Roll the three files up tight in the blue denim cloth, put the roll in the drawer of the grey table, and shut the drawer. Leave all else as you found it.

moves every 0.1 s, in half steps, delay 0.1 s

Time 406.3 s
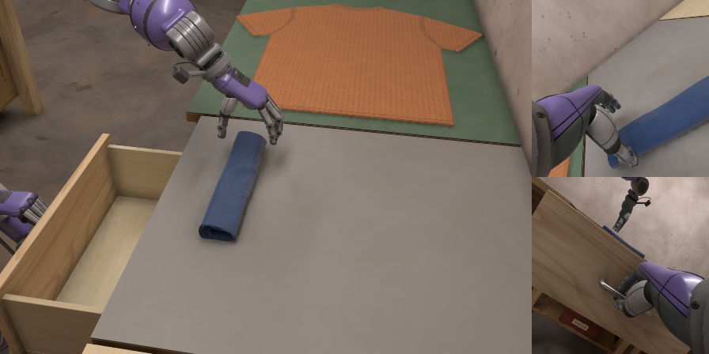C538 R384701458554584491583446486000t516546622i523560626m504555626r487561622e320642400 L490651474501600500402501517090t515505624i521401625m504401625r487400622e419600539

Rt500498500m500501499r500502499
R496490501t500494500i501503499m500506499r500504499
R484474503t499484502i500509499m501509498r501506499
R472452505500498498500t499474501i499516498m501516498r501511499
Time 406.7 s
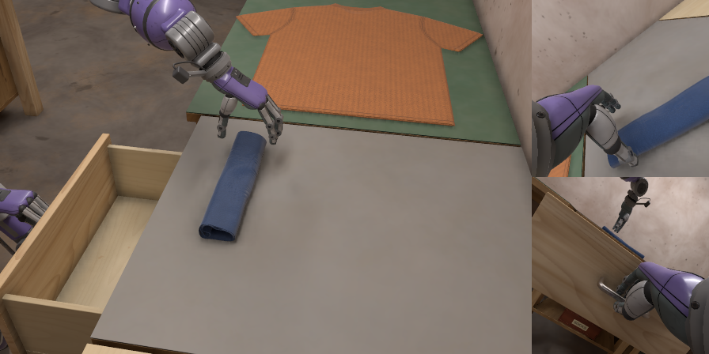C538 R383698458554584491582445485012t516538623i524565626m504564626r487566622e319641399 L490651474501600500402501517090t515505624i521401625m504401625r487400622e419600539

R470434505499492494500t499474501i497520498m501518497r500517499
R478420502500484488500t500480501i498517500m500520499r500514501e493474459
R486410498501476482500t500484501i499514501m500516501r500517501e503466445
R495402497500472478500t500488500i500509501m499511501r500514500e507458438
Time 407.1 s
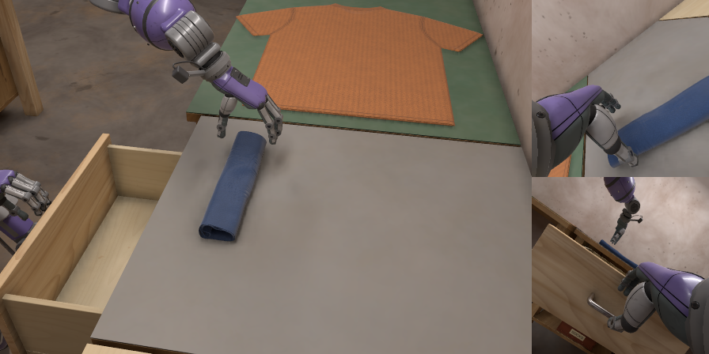C538 R378682459561579497579439494063t515509624i521587625m504586624r488585622e317636390 L490651474501600500402501517090t515505624i521401625m504401625r487400622e419600539

R508406497498474478500r500508499
R522416496499478482500t500497500r500502499
R550436493r500499500
R578456493
